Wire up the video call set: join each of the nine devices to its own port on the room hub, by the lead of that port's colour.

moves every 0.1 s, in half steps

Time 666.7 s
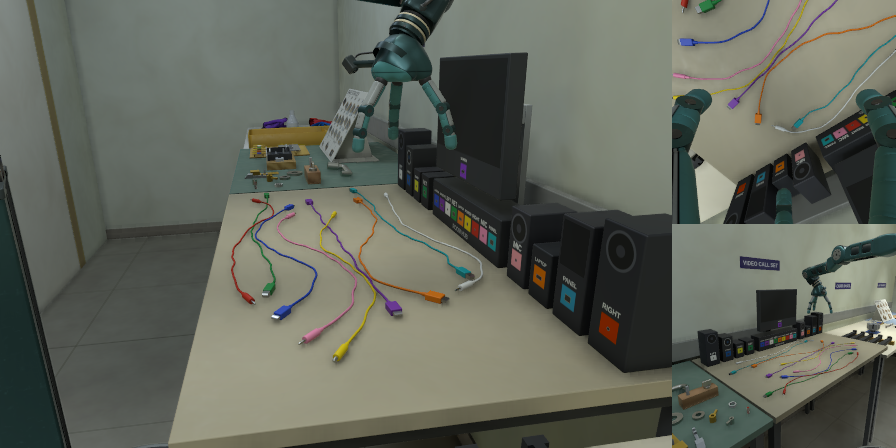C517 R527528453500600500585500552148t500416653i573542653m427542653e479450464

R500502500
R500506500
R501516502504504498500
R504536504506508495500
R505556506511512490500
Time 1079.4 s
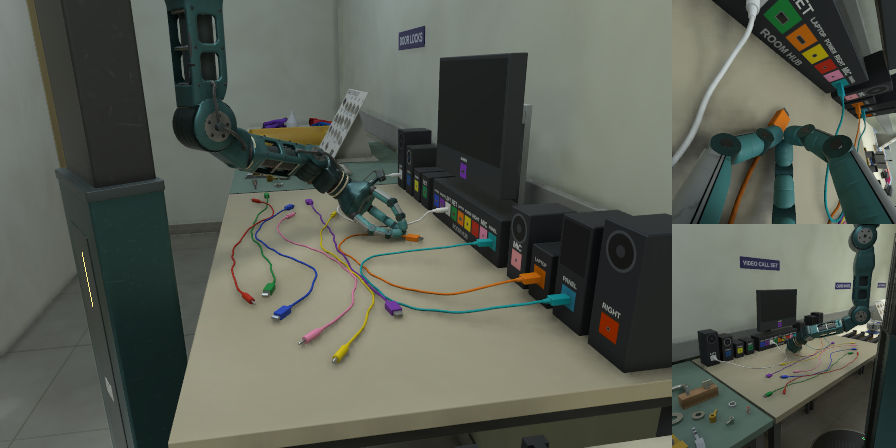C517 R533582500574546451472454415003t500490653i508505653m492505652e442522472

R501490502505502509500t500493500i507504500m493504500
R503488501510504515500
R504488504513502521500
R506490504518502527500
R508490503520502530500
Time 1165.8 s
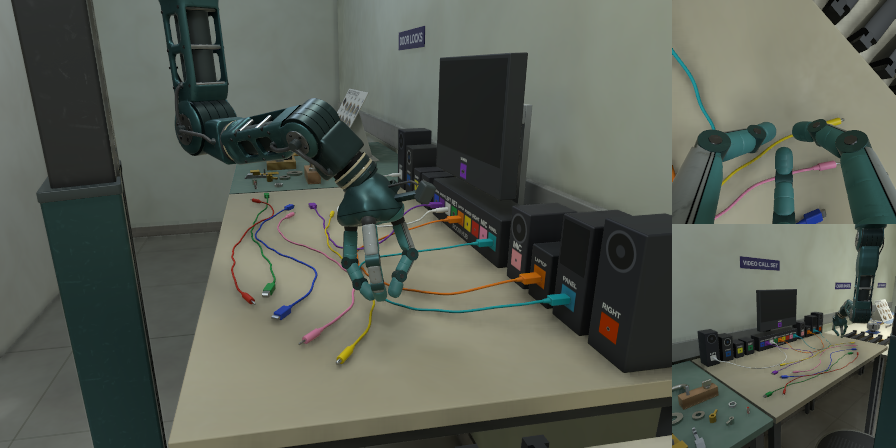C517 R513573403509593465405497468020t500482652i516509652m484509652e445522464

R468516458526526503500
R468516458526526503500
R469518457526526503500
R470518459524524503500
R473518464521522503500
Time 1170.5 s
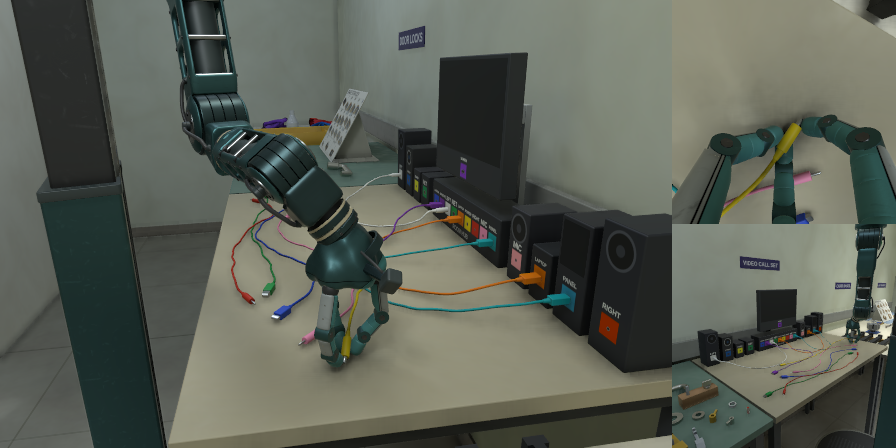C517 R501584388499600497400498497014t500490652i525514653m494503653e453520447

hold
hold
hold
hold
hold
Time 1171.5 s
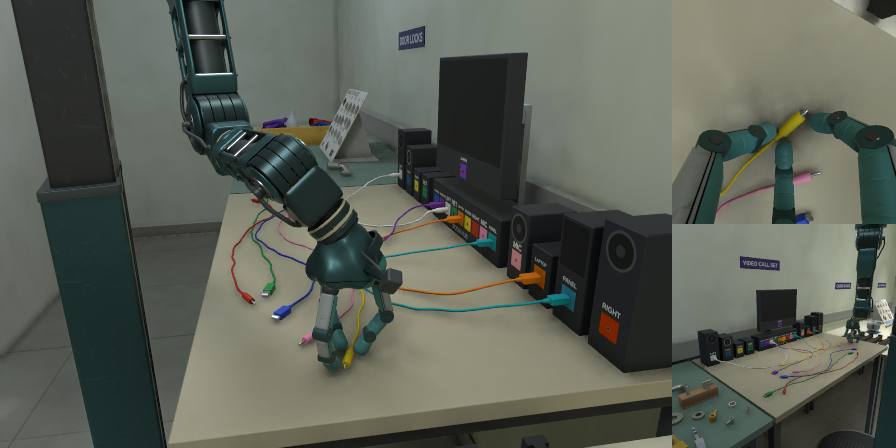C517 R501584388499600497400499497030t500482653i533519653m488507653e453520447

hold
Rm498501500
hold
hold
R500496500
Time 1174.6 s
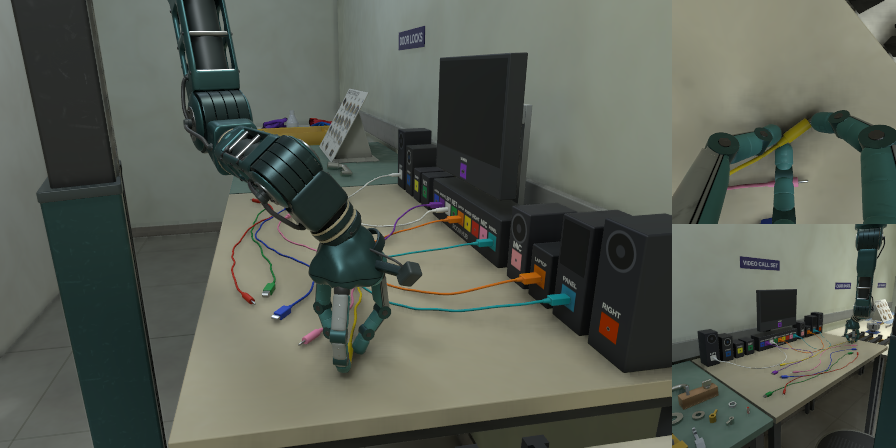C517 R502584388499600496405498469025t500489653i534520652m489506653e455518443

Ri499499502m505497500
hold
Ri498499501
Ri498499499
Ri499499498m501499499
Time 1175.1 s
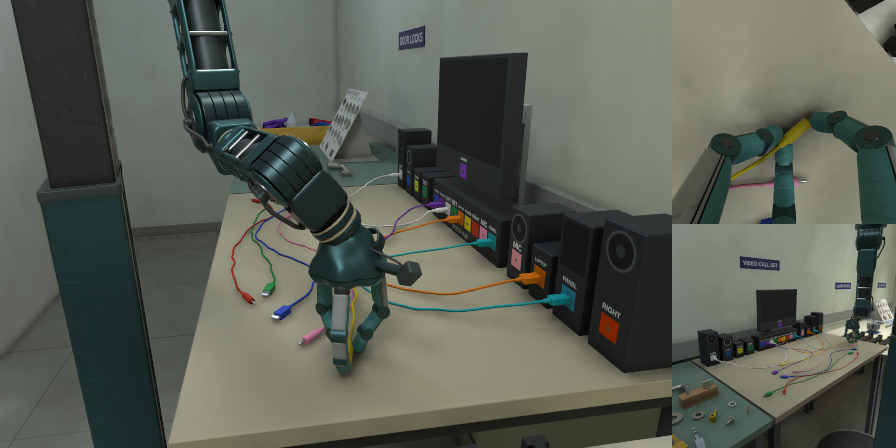C517 R502584388499600496405498469021t500490653i533519653m492504653e455518443

Ri501501498m501499498
Ri502501498
hold
Ri501500500
Ri500500501m500500501
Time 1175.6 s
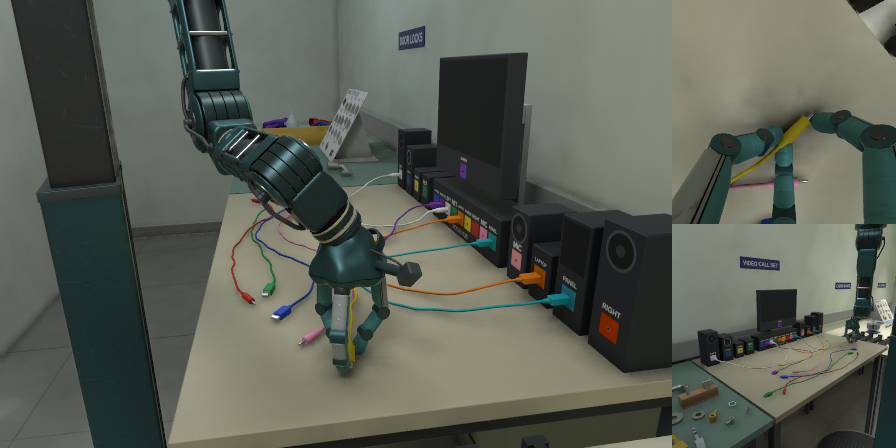C517 R502585388499600496405498469022t500490653i534520651m493504652e455518443

hold
hold
R500502500492500502500
R499500503484500504500
R501500506476500505500
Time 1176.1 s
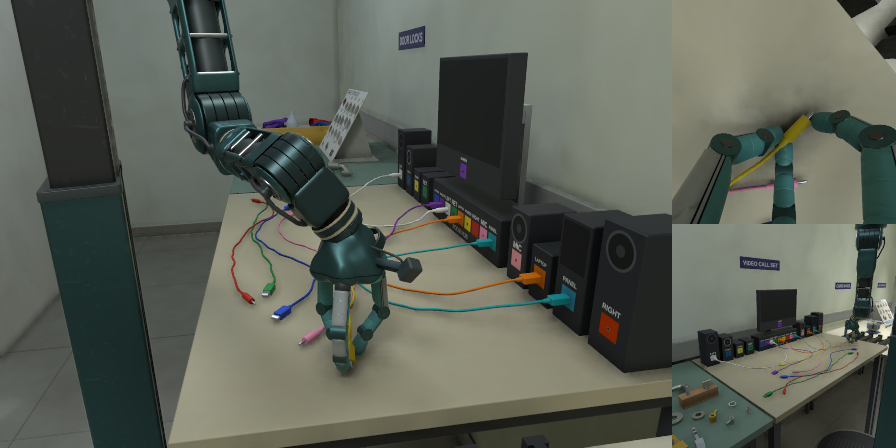C517 R502584388498600491405495469022t500490653i534520652m493504653e454519446

R501502506470500506500
R501502506466500508500
R501502506466500508500
R501502506466500508500
R500504504465500506500
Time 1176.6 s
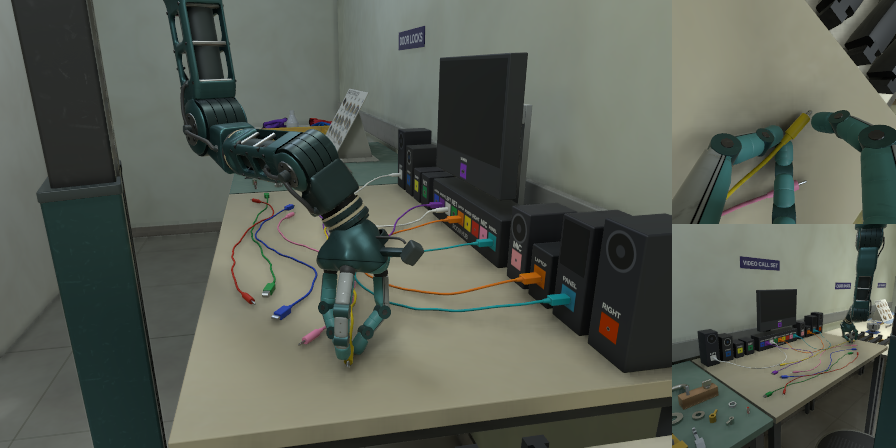C517 R502584389491591460406479474022t500490653i534520652m493504653e450522457

R502504504465500506500
R501504506466500508500
R501504506466500508500
R501506506466500508500
R502506504466500508500
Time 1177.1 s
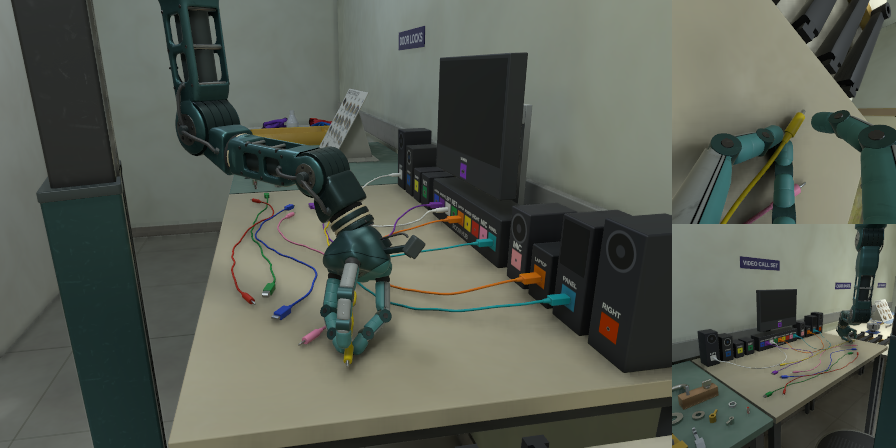C517 R502584389485573434408465483022t500490653i534520652m493504653e445522465

R500506504466500508500
R500506504466500508500
R501506506466498508500
R502504504470498506500
R501504502476500505500
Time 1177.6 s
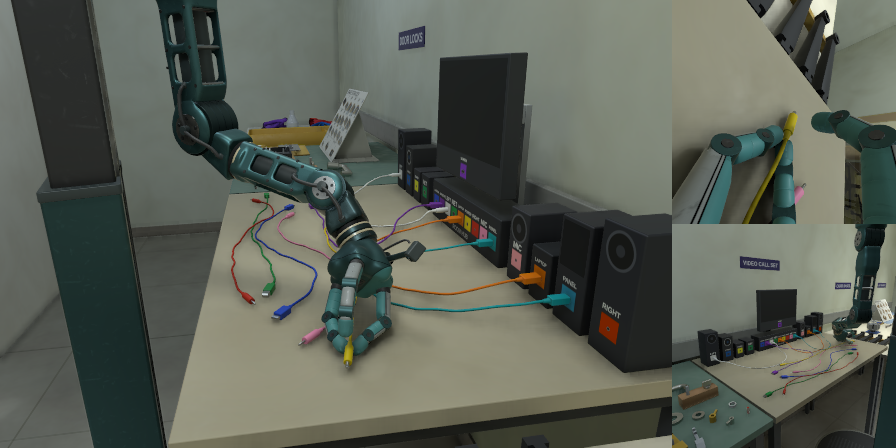C517 R502584390481550416411456494022t500490653i534520652m493504653e443522466

R501502502486500503500
R500502500
hold
hold
hold
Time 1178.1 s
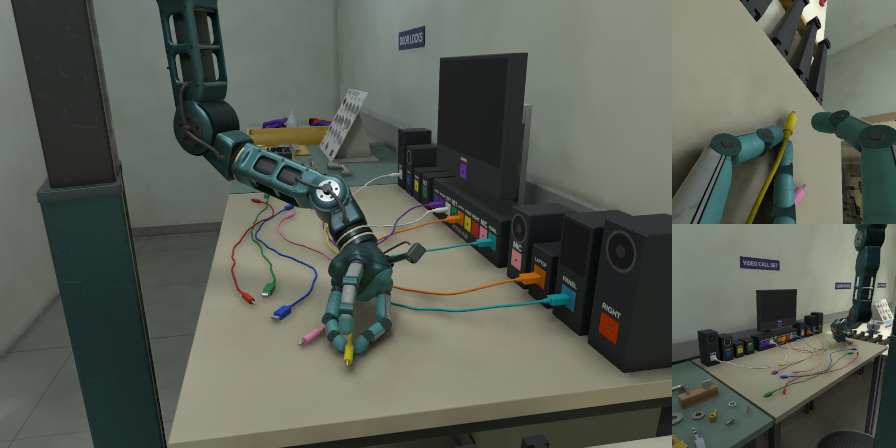C517 R502584390481546414411455496022t500490653i534520652m493504653e444522466

R498502501500486500500
R498502501500476500500
R496502500500480500500
hold
R500502500
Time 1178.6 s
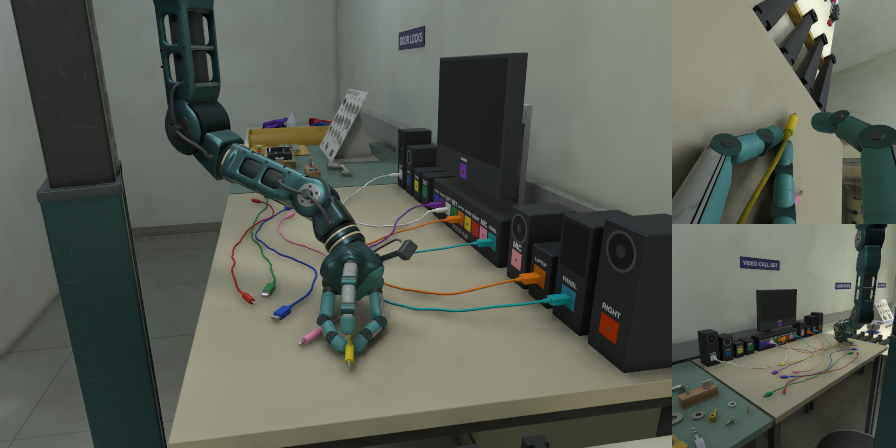C517 R502584390492547412412455484022t500490653i534520652m493504653e440522468

hold
hold
Rt500502500i495497502m502499499
hold
Ri495497502
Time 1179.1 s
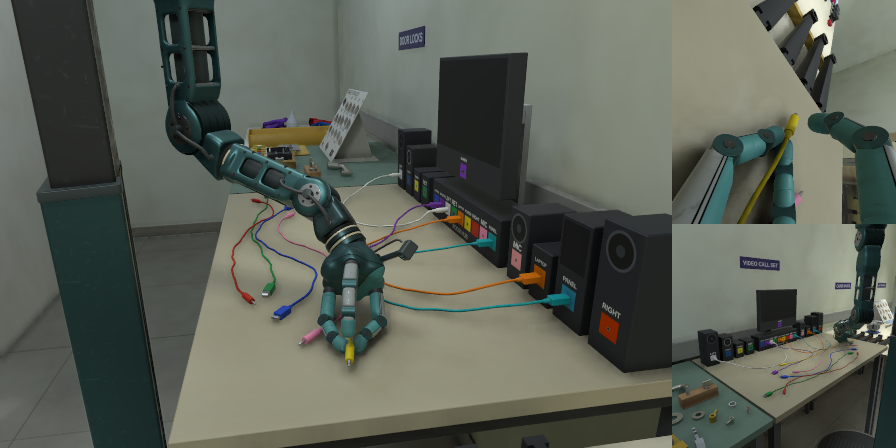C517 R502584390492547412412455484017t500491653i530518654m494504652e440522468

Ri494497502
Ri494497502
Ri494497501
Ri493496500
Ri492495499
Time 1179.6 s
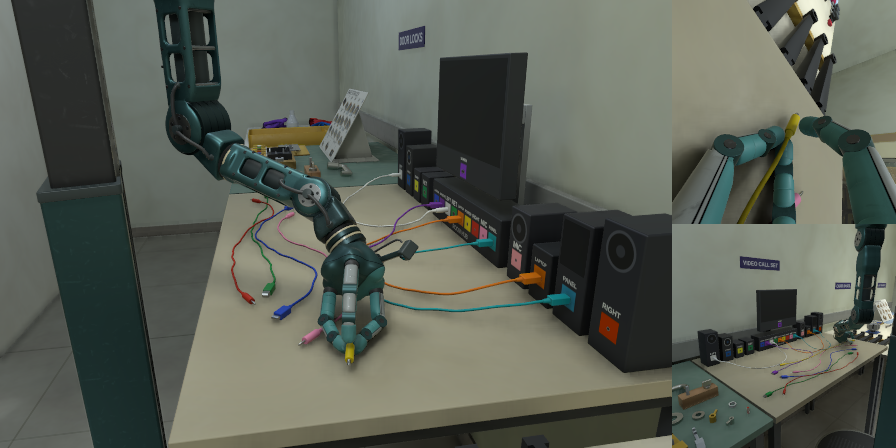C517 R502584390492547412412455484010t500491653i522513656m494504652e440522468

Ri491495499
Ri491495498
Ri491495498
Ri490494497m501499498
Rt500501499i490494496
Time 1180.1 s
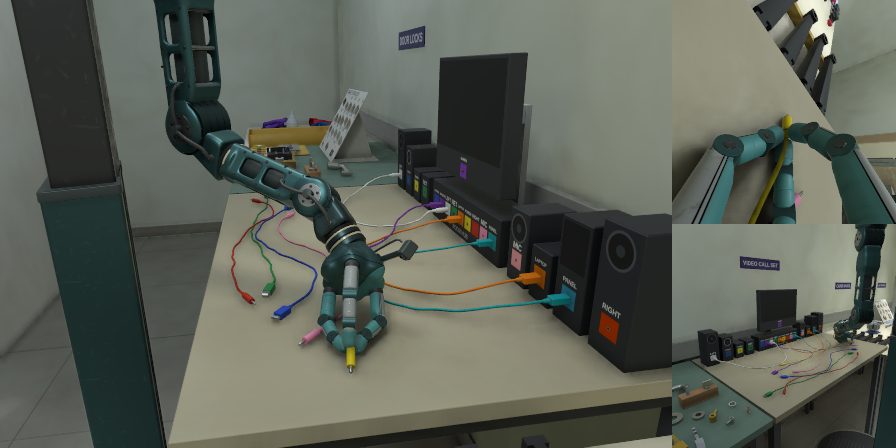C517 R502584390492547412412455484003t500491653i511506654m494504652e440522468

R500500500t500502498i490494495
R500494500t500503497m502499498
R500486500t500505497m503498498
R500482500t500506497m504498498
R500482500t500508497m505497499
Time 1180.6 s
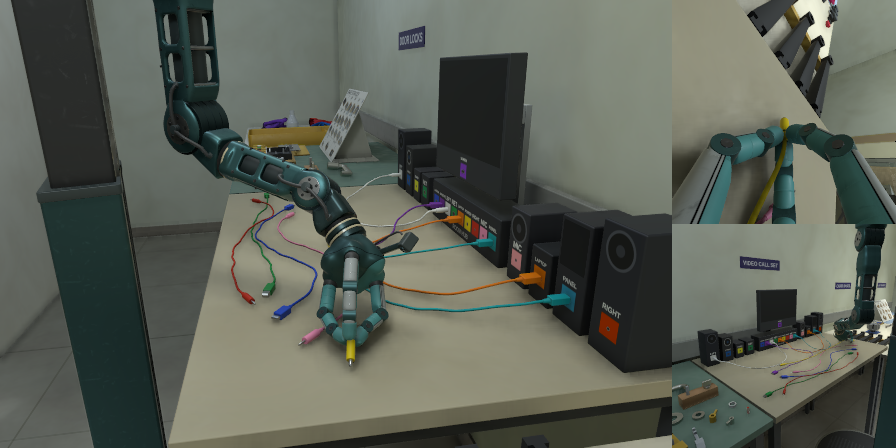C517 R502581390492547412412455484002t500490652i510506654m494504651e439522469

R498482501
R498486501
R500494500
hold
hold
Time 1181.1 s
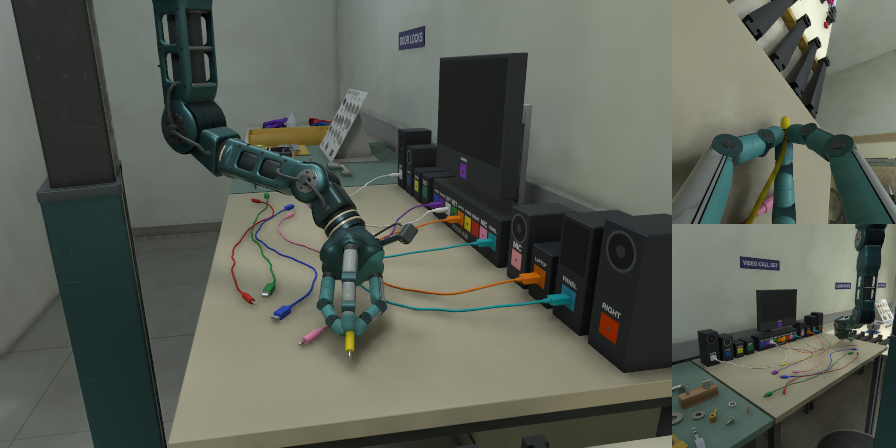C517 R502578390492547412412455484001t500491653i510506654m494503652e438522469

hold
R500488500
R501472502
R504462504500498500500
R509462509500492500500
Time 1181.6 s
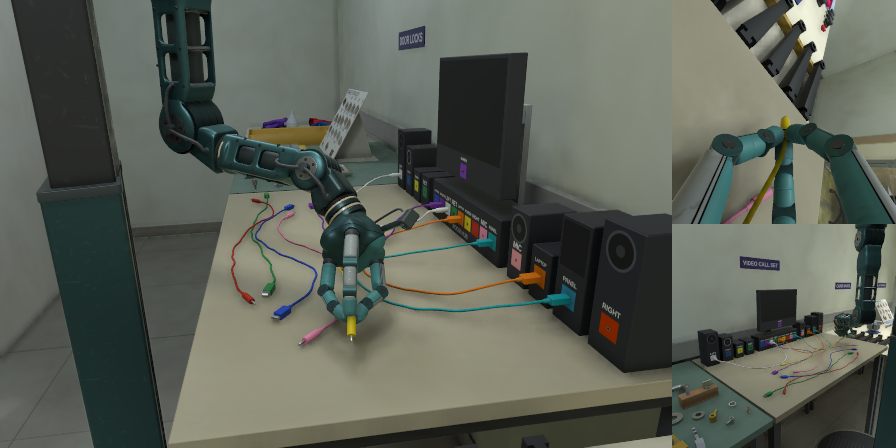C517 R503572391493547412412455483001t500491653i510506654m494503652e436522470

R519476524499482498500
R531494538498472496500
R538502548498464496500
R538502553498462496500
R538500553497462495500
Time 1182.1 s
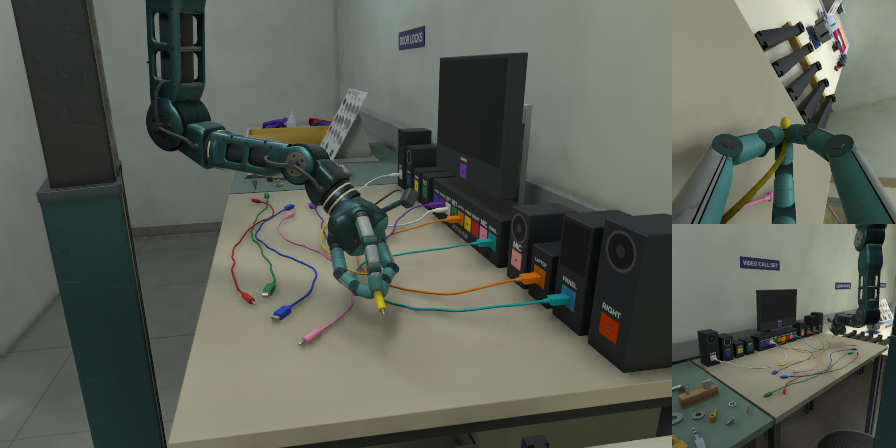C517 R512569402519545413419457460001t500491653i510506654m494503652e430521473

R539502554497462495500
R538504557497462495500
R540502558497462495500
R541504560498462496500
R544504561497462495500
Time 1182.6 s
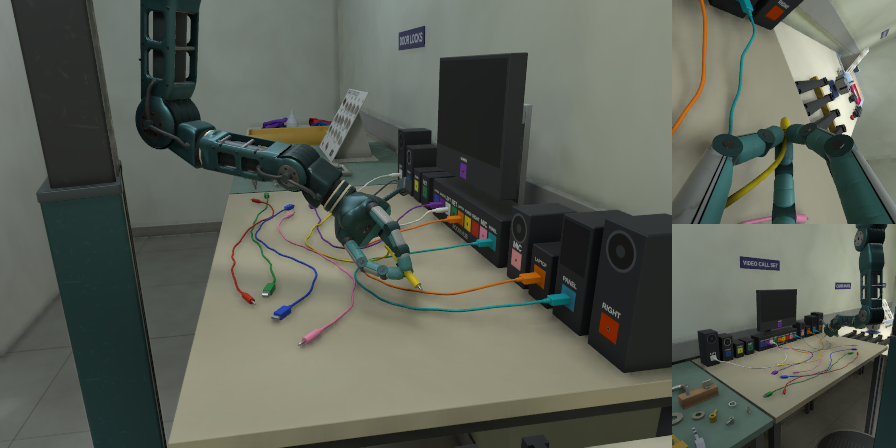C517 R522570416546542422433459438001t500491653i510506654m494503652e425520474

R544504561496462496500
R542504562496462496500
R541504564496462496500
R539504568495462494500
R535502570495462494500
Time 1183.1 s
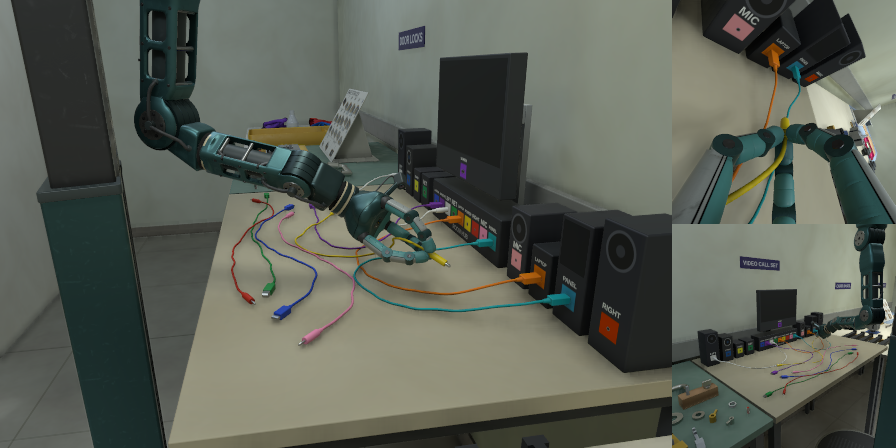C517 R535570435574536442458458420001t500491653i510506654m494503652e425520472

R531500570496462493500
R524498571496462493500
R519496573495462491500
R515496575495464489500
R514494576495464489500
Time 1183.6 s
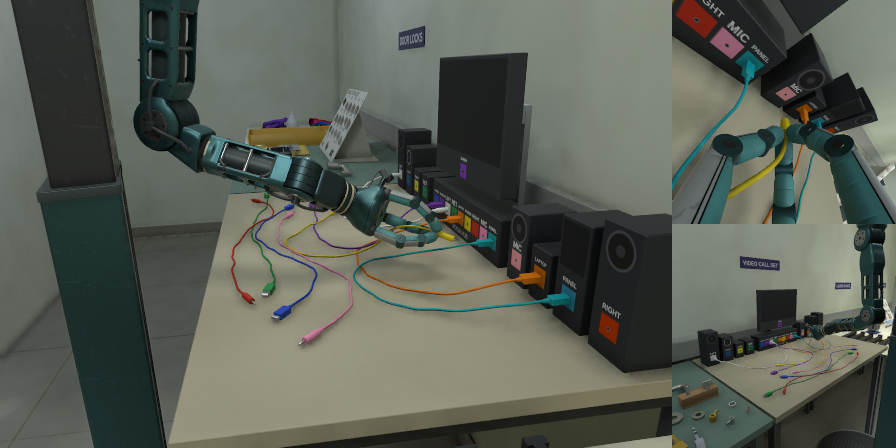C517 R540569453589529466480457412001t500491653i510506654m494503652e425521470

R515494578495464489500
R515498582495462489500
R516504586494464488500
R516508588493464490500
R514510585494468492500
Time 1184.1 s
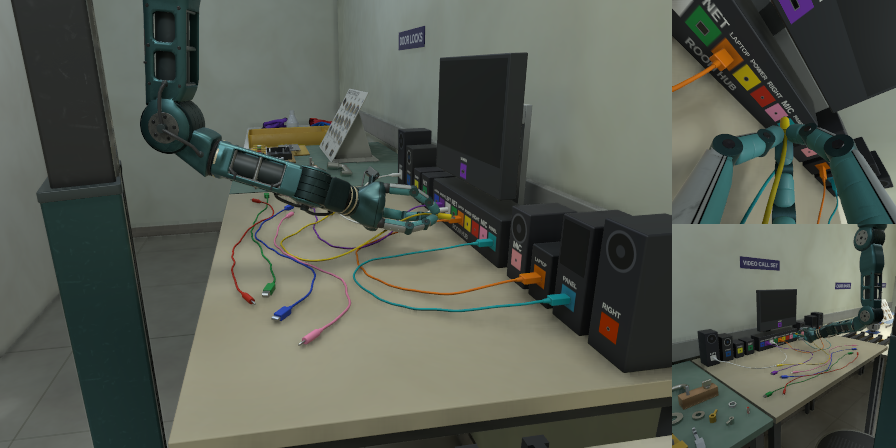C517 R544568475598518495504453412001t500491653i510506654m494503652e429521467

R513512574494472492500
R515522553496480496500
R521528532498488496500
R523532515
R523532506500498500500
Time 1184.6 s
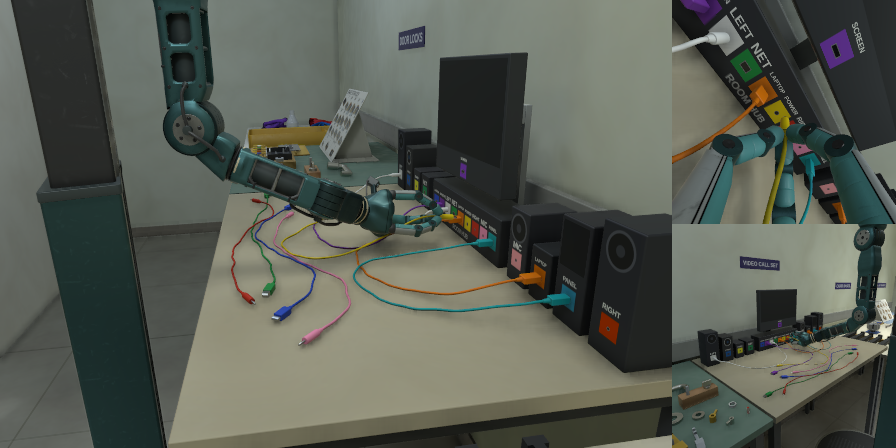C517 R550574488599513510515450415001t500491653i510506654m494503652e439522466

R521526503
R517520503
R510512502
hold
hold
hold
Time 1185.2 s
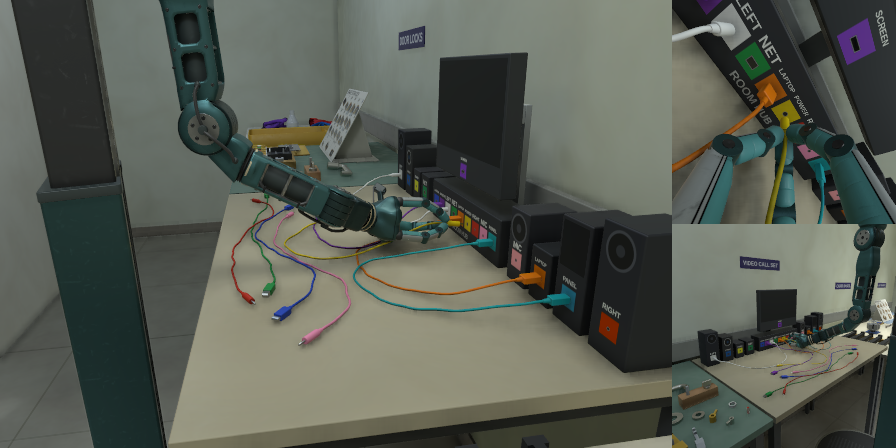C517 R553577489599514510516450415001t500491653i510506654m494503652e445522466

R503502501
R506502504
R508502503
R508502503
R507502501
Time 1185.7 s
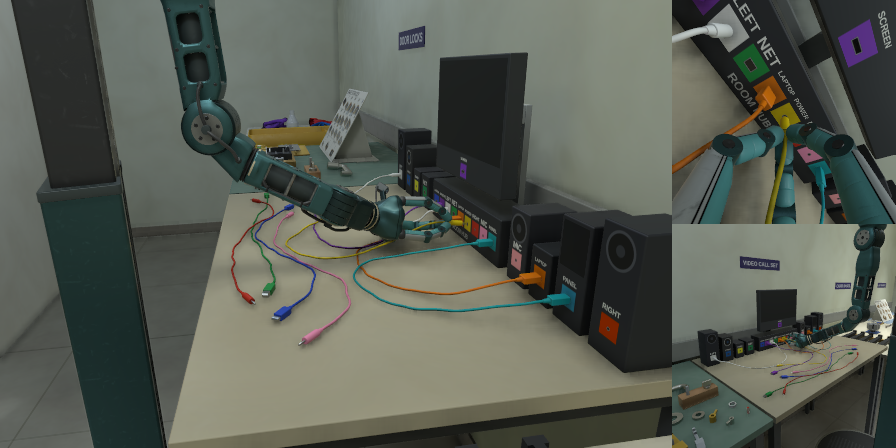C517 R554577490599514510516450415001t500491653i510506654m494503652e446522467

R504504500
R504504498
R504504498
R506502499
R507502501
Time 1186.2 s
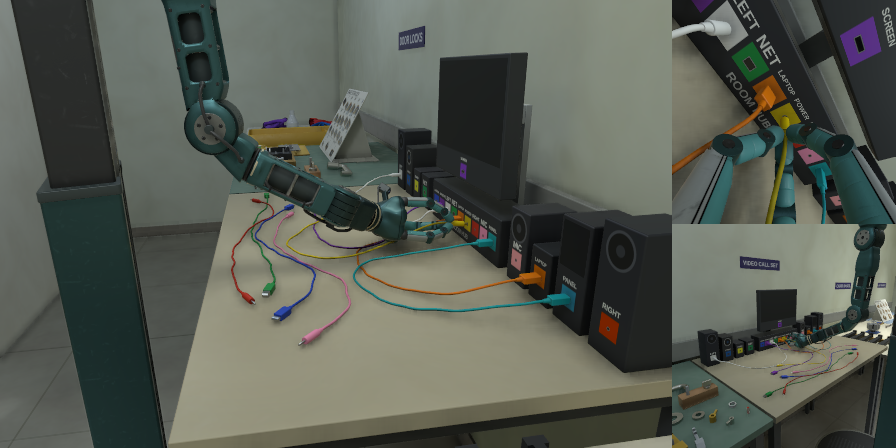C517 R555577489599514510516450415001t500491653i510506654m494503652e447522467

hold
hold
hold
R507504501t500501500m500500499
R508506503t500502499m500500498
R511506504t500503499
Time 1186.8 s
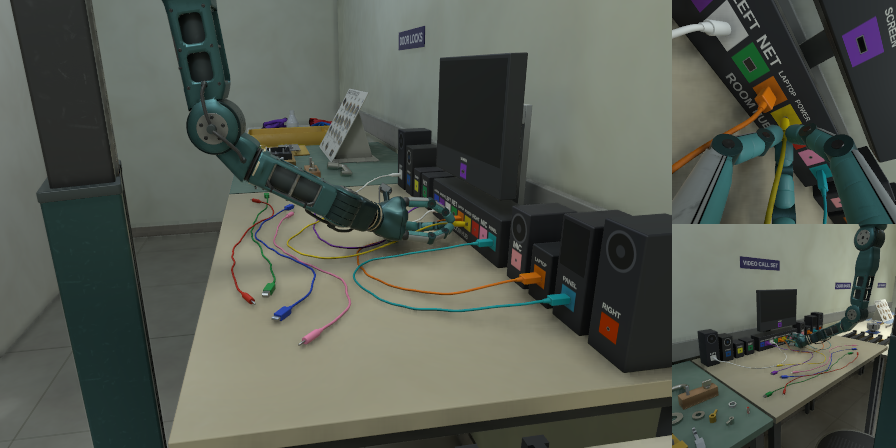C517 R556577490599514510516450415002t500490653i509505653m493504651e448522467

R513508503t500505498m503499497
R513506503t500507497m504498498
R514504502t500510496m506497499
R516502501
R518502500
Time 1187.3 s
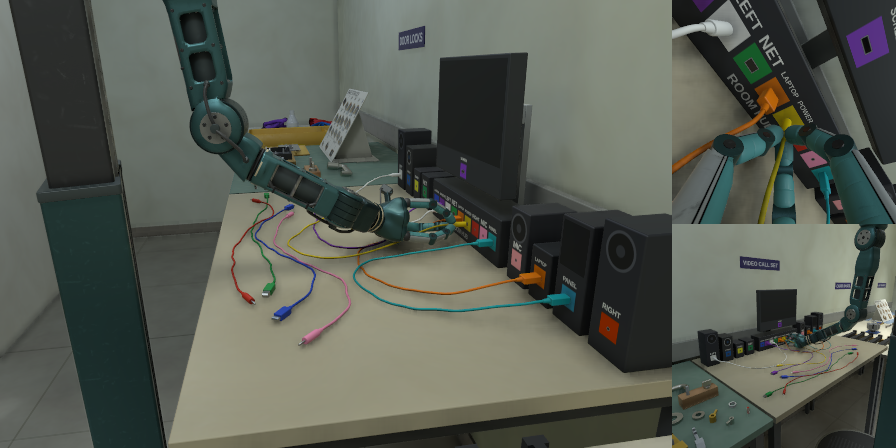C517 R556578490599514510516450415002t500490654i509505653m493504652e450522467

R521502501t500502498m502499499
R521502501t500504497m503498498
R516504501t500506496m504498497
Rt500508495m506497496
Rt500511495m507496495
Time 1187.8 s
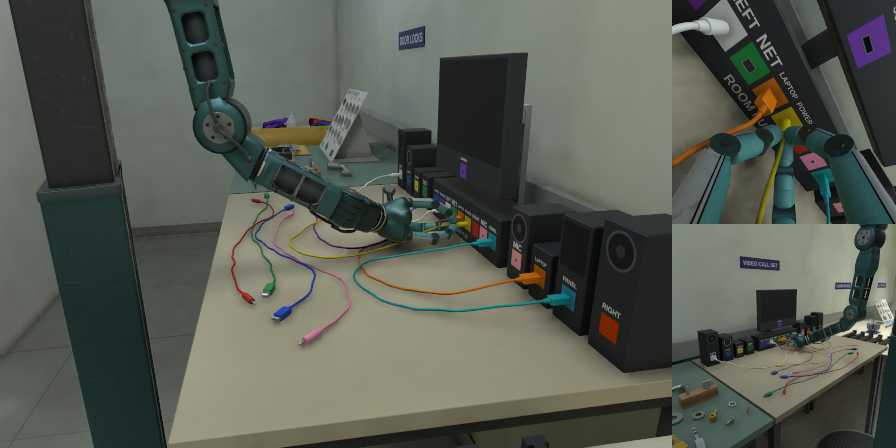C517 R558578490599514510516450415002t500489653i508505652m493504652e451522467

Rt500513494m509495494
hold
R516502501
R519502502
Rt500503500m502499500
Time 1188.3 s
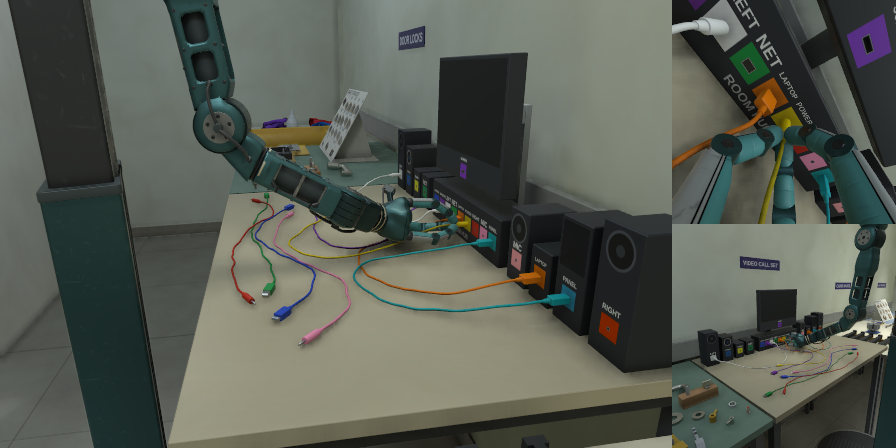C517 R558578490599514510516450415002t500490653i508505652m493504651e452522467

Rt500504499m504498499
Rt500506498m505497499
Rt500509496m508496497
Rt500511495m510494496
R513502503t500513493m511494493
R505502502
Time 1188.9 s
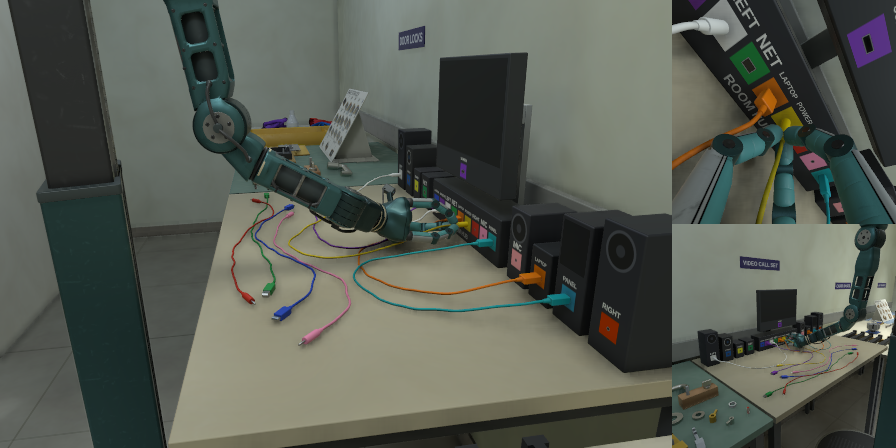C517 R558578490599514510516450415002t500489654i508504652m493504653e451522467

R500504500
R495504498
hold
R496502500
Rt500503499m502499498
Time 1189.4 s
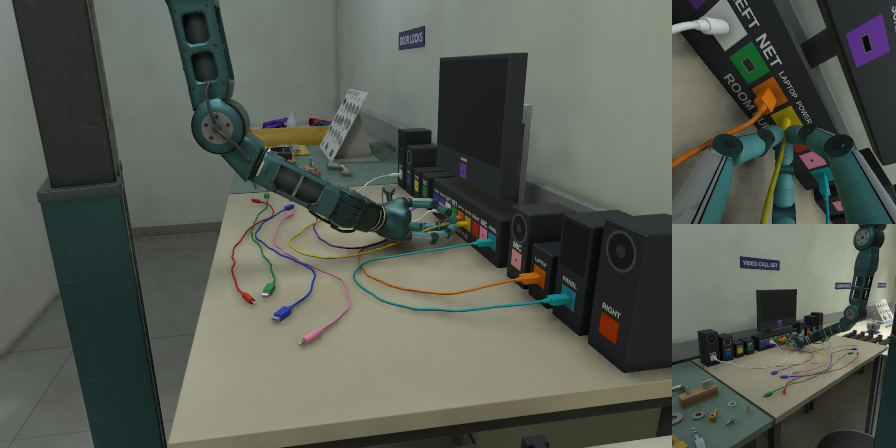C517 R557578490599514510515450415002t500490653i509505653m493504652e450522467

Rt500504498i494496497m503498496
Rt500499499i501501499m497502500
Rt500493498i507504499m492505500
Rt500486498i513507499m486508501
Rt500485499i511506500m489506501
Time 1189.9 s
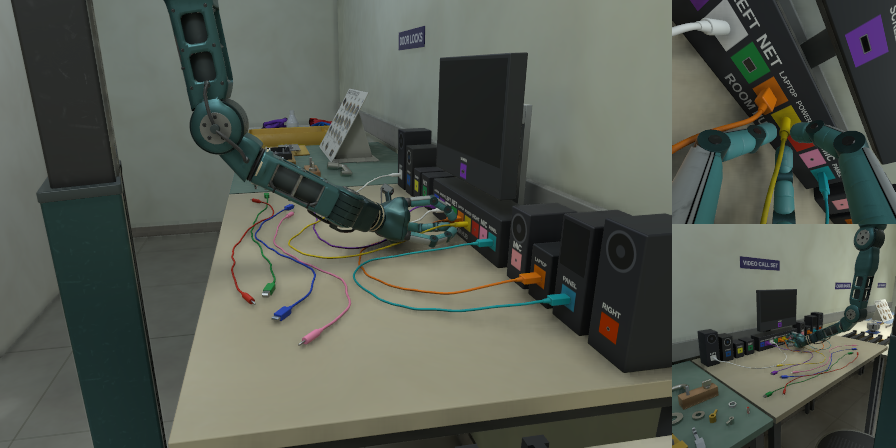C517 R557578490599514510516450415023t500480652i517510652m483510652e450522467

R500504500t500489499i506503500m495503500
Rt500494500i501501501
Rt500498500
Rt500500501
Rt500502501
Rt500503501
Rt500503501
